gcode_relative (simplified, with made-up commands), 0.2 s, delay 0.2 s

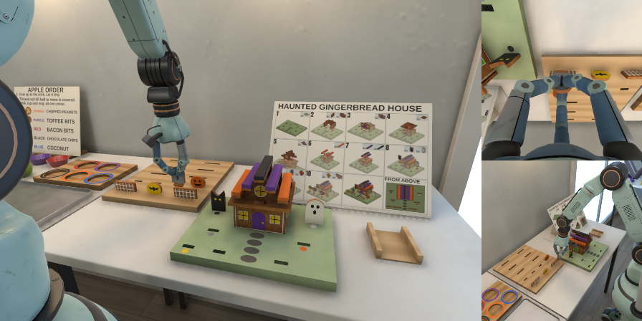R 429 47 119, 9 1 -100, 49 87 5, 8, tips 0 -11 146, 9 5 145, -12 7 147. Base. Camera -130 -293 373, 90 27 -34, 28 -96 -2

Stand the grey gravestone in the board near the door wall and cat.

G91 G1 X-29.8 Y-39.5 Z-2.7 A0.0 B0.0 C0.0 S0.0
